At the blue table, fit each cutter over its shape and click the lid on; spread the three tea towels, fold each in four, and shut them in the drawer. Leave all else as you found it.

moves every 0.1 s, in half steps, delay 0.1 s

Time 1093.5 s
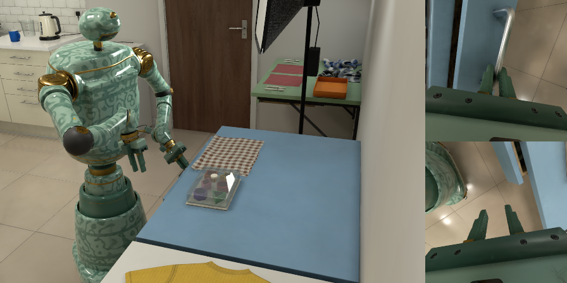C525 R424691606519597486580476444034e389628546 L466731676559565452436574522012e434663767

L443502518
L443502518501500507500
L443504518e485492513
L443504518502500509500
L441504520502500512500
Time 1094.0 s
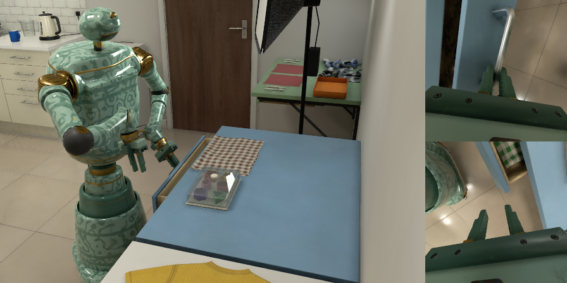C525 R424691606519597486580476444034e389628546 L454731680557567453435572523012e429661770

L441504520502500512500
L441504520500500510500
L441504520500500510500
L441504520502500512500
L441506520502500512500
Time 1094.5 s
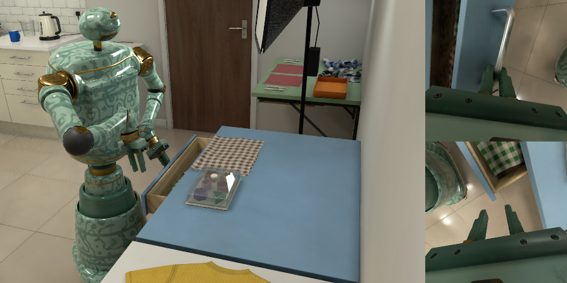C525 R424691606519597486580476445034e389628546 L443731684553571454430568524012e425659773

L441506520502500512500
L441506520502500512500
L441506520503500513500
L440506521503500513500
L441506520504500515500e488492507
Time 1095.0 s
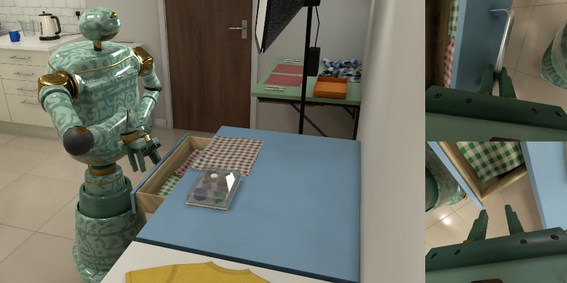C525 R424691606519597486580476445034e389628546 L431731688548576456426562526012e420657775

L441508520504500515500e489492506
L441508520504500515500e487492506
L437508521503498516500e485492507
L438508519503498516500
L441508520504500515500
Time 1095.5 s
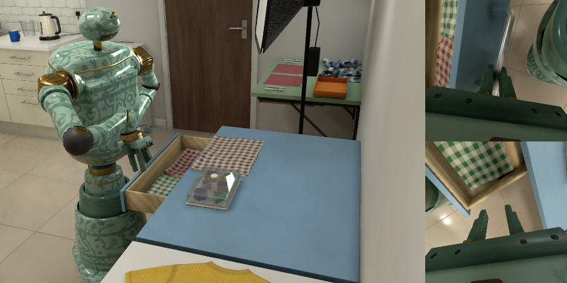C525 R424691606519597486580476444034e389628546 L419731693542581458421555527012e417655777

L443508518503500513500
L449510516502500512500
L455510514
L465510511502500509500
L471510508
